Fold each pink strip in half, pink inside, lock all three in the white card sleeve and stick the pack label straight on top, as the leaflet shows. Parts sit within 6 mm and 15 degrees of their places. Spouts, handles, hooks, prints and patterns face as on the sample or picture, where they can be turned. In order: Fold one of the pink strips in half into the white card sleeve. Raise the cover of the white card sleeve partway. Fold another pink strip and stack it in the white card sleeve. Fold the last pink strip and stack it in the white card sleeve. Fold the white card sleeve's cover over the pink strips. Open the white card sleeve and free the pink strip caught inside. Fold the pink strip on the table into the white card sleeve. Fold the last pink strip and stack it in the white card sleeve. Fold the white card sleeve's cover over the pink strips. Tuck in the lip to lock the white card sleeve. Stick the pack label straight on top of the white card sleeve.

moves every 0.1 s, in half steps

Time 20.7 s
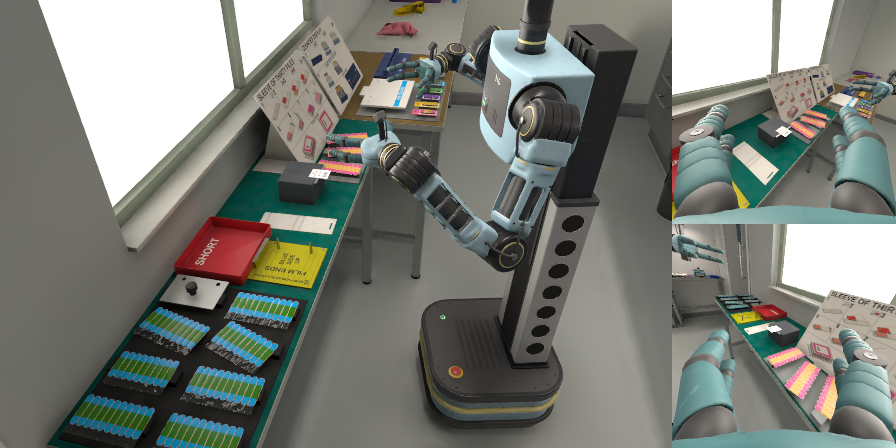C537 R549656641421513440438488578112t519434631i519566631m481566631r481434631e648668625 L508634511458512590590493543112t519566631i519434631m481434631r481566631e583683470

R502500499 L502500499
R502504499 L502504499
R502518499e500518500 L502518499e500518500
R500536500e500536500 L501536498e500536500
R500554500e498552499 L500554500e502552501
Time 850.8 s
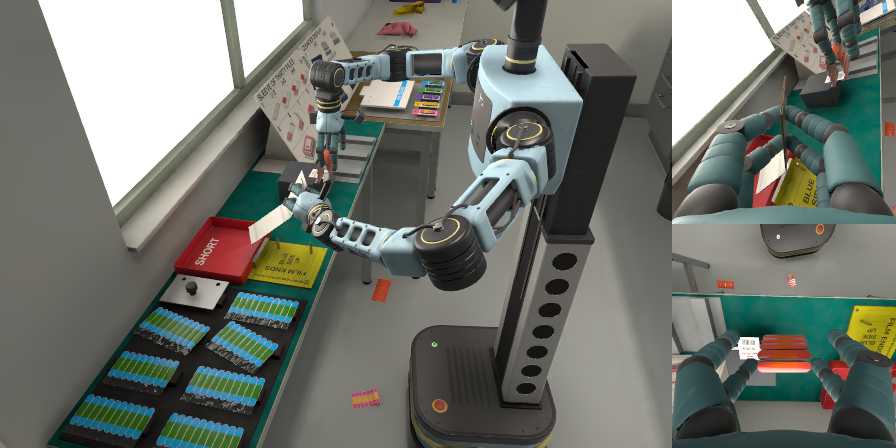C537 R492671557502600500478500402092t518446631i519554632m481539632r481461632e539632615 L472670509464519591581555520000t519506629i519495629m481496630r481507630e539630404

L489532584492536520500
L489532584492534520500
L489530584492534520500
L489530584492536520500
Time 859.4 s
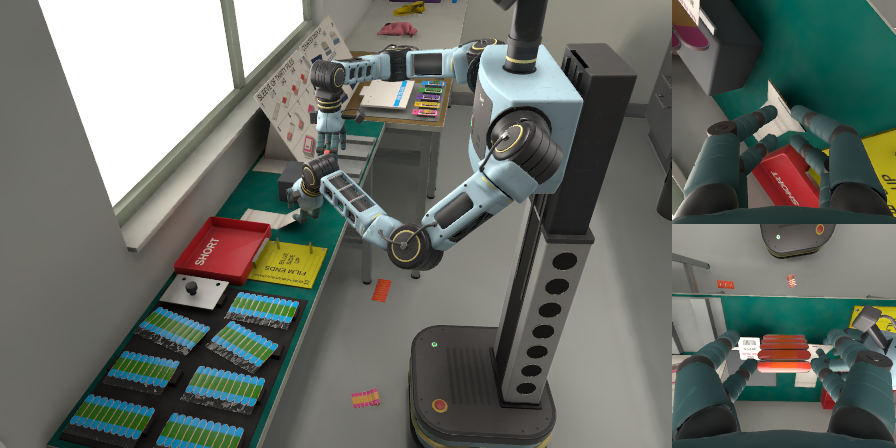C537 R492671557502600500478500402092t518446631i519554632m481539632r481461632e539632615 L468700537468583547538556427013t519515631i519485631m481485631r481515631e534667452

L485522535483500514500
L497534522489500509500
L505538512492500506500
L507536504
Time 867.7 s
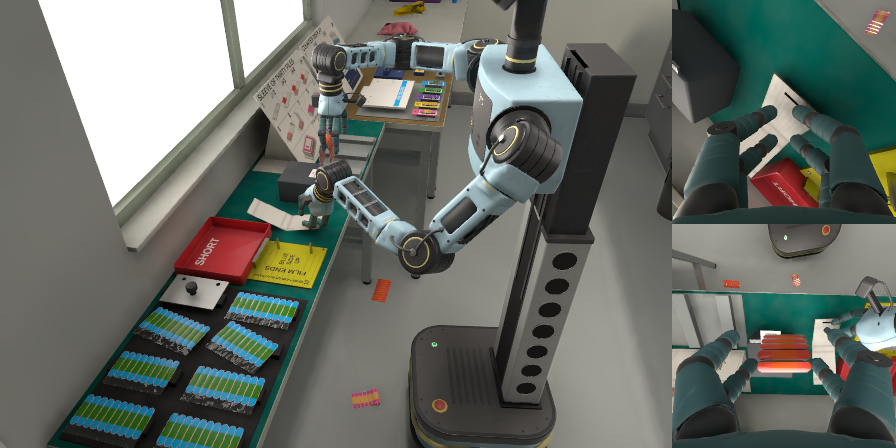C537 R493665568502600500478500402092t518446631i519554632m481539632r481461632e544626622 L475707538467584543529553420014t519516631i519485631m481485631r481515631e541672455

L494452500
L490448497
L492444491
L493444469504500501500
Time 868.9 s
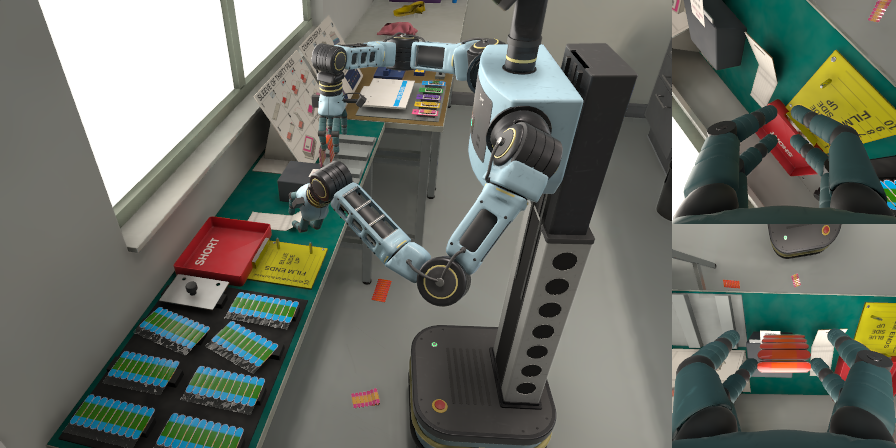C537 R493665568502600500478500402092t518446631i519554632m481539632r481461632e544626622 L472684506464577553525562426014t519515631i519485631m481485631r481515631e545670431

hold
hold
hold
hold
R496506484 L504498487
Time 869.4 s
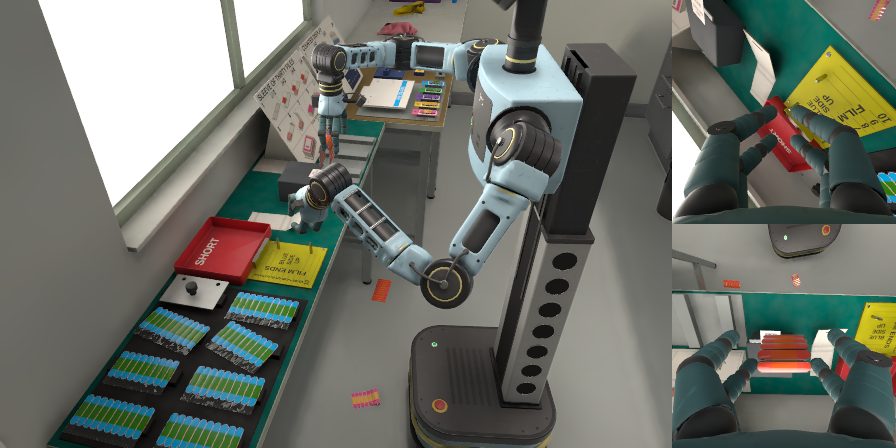C537 R493665568502600500478500402092t518446631i519554632m481539632r481461632e544626622 L472684504464577553525563426014t519515631i519485631m481485631r481515631e546669428

R492514466 L504496474
R481528438500498500500 L504494466
R473540417 L503492463
R468548400500496500500 L501492461
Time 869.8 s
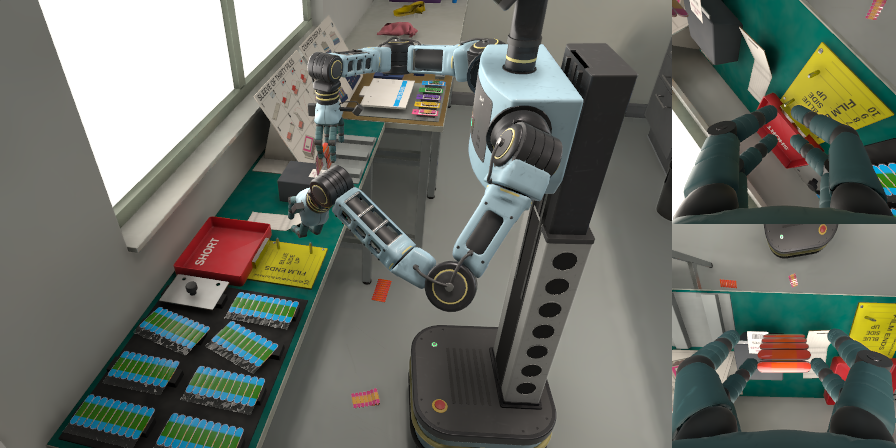C537 R490669560502600500479500402092t518446631i519554632m481539632r481461632e539628616 L472683499463577553524563426014t519515631i519485631m481485631r481515631e548668425

R467552396 L503494463
R470552405 L503494463
R474550421499498502500 L505492464
R481542444 L503492463
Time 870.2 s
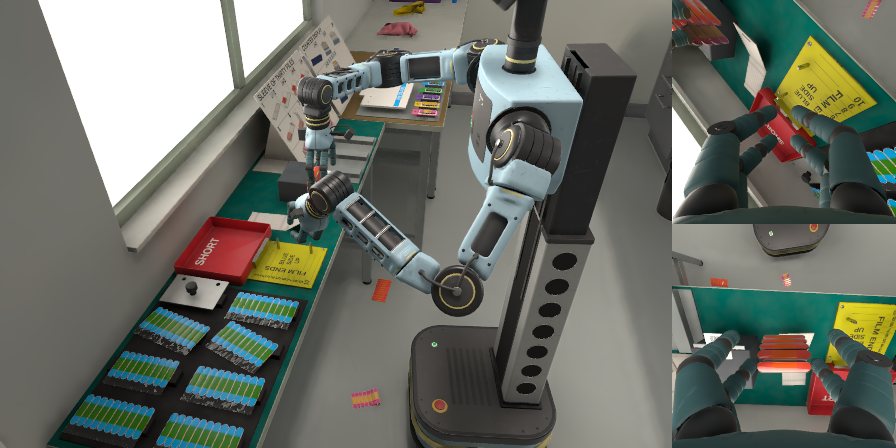C537 R484678544503600500480501402092t518446631i519554632m481539632r481461632e532632602 L472682493463577553525563426014t519515631i519485631m481485631r481515631e550667421

R486534462499498502500 L504492466
R494520479 L503496476
hold
hold
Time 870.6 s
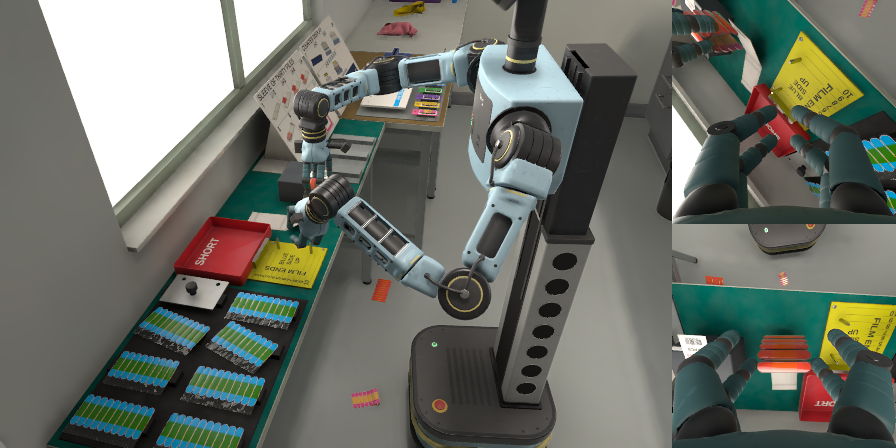C537 R482682539503600500481501402092t518446631i519554632m481539632r481461632e530633597 L472681488464577553525563426014t519515631i519485631m481485631r481515631e552666419

R502500501499500502500 L502498501
hold
hold
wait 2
R503498505 L501498502
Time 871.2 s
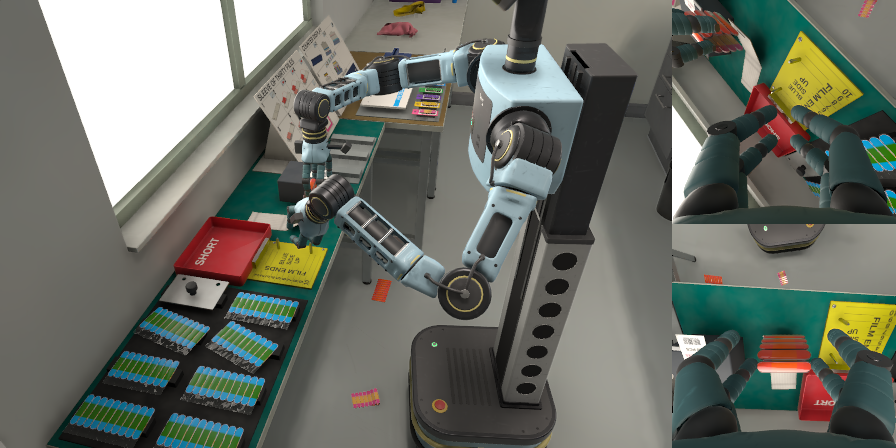C537 R482683539502600500481500402092t518446631i519554632m481539632r481461632e530633598 L472681488464577553525563426014t519515631i519485631m481485631r481515631e552666418

L503498505
hold
hold
L502500501
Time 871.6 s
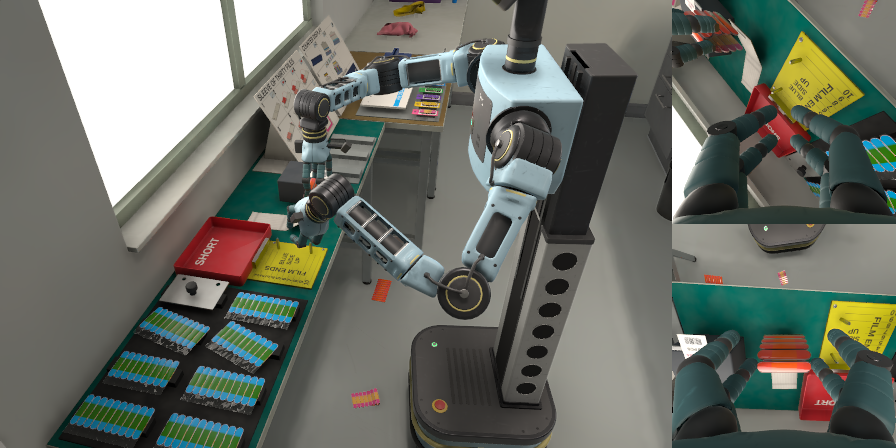C537 R482682539502600500481500402092t518446631i519554632m481539632r481461632e530633598 L472681488464577553525563426014t519515631i519485631m481485631r481515631e551666419

hold
hold
R498510501
R493520502
R491530503
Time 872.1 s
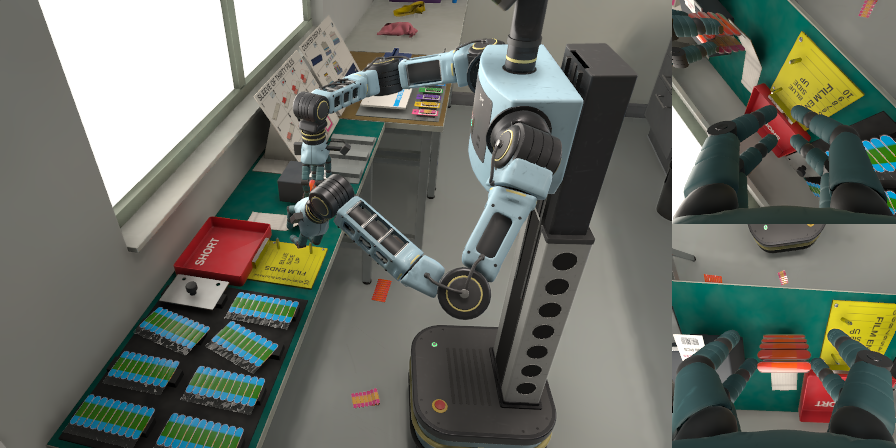C537 R482684539502600500481500402092t518446631i519554632m481539632r481461632e530634598 L472681488464577553525563426014t519515631i519485631m481485631r481515631e551666419

R491534503
R493536504
R493538504e500508494
R495538503
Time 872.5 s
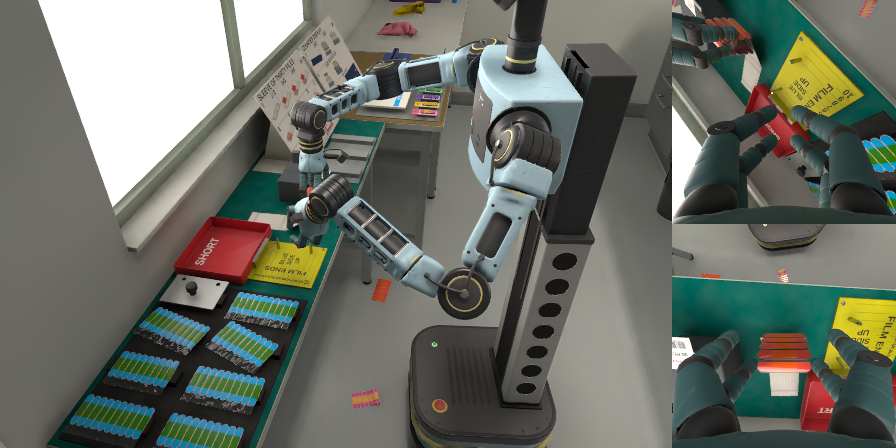C537 R480691540502600500481501402092t518446631i519554632m481539632r481461632e531636596 L472682488464577553525563426014t519515631i519485631m481485631r481515631e551666419

R495536503
R498534501
R498530501
R499520502
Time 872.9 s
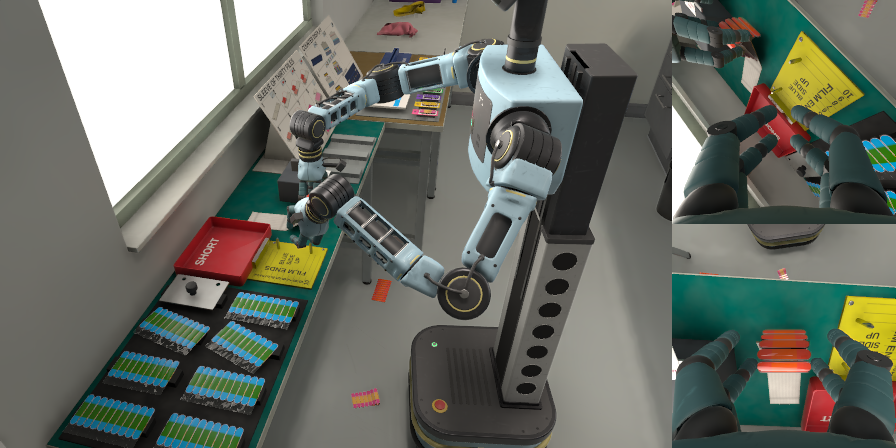C537 R479697540502600500481501402092t518446631i519554632m481539632r481461632e531638595 L472681488464577553525563426014t519515631i519485631m481485631r481515631e551666419

hold
hold
hold
hold
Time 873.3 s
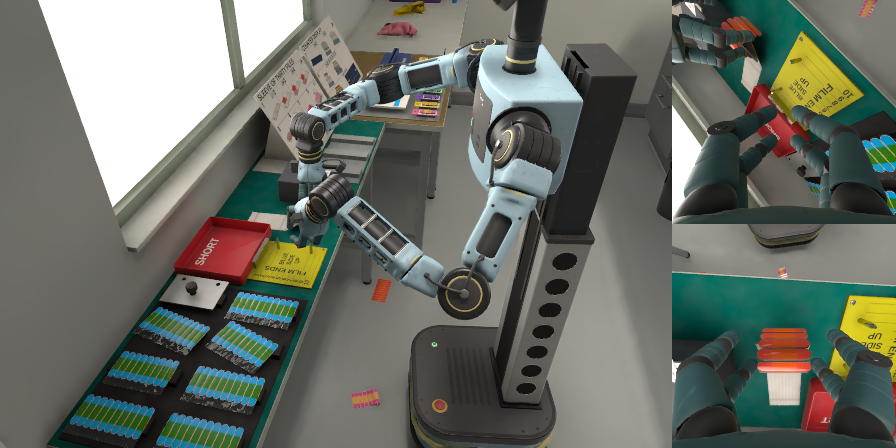C537 R479697540502600500481500402092t518446631i519554632m481539632r481461632e531638595 L472681488464577553525563426014t519515631i519485631m481485631r481515631e551666419

R502484501499500498500
R504468501497500495500
R504452499499500491500
R506442500497500489500
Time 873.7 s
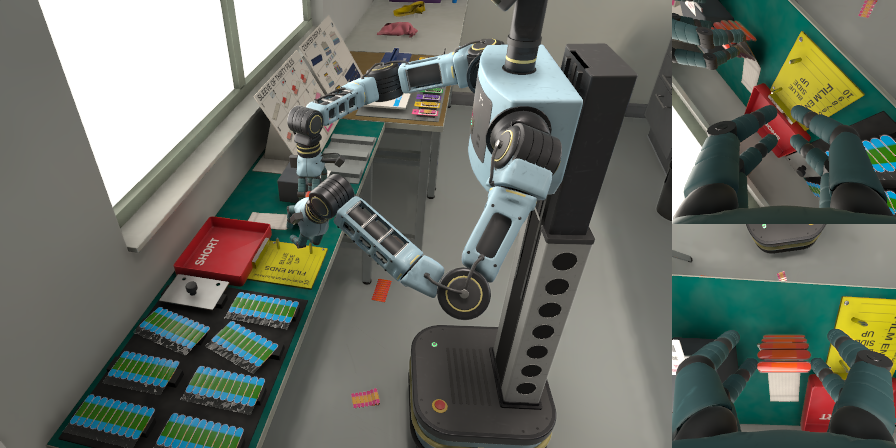C537 R479693540504600499481500402092t518446631i519554632m481539632r481461632e530637595 L472681488464577553525563426014t519515631i519485631m481485631r481515631e551666419

R499438502496500484500
R489436507496500478500
R474442511495500469500
R462450514494500465500
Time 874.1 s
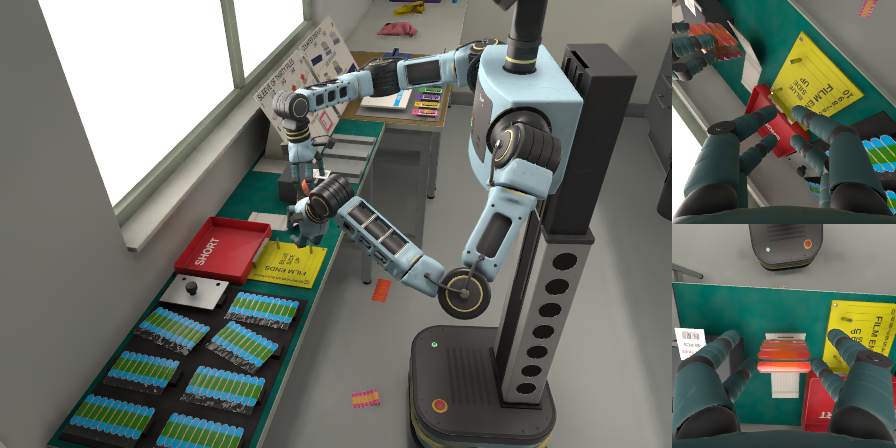C537 R477683541516599497481500402092t518446631i519554632m481539632r481461632e528632591 L472681488464577553525563426014t519515631i519485631m481485631r481515631e551666419

R460462513493500467500 L502498501
R471472512496500474500
R485482508496500484500
hold
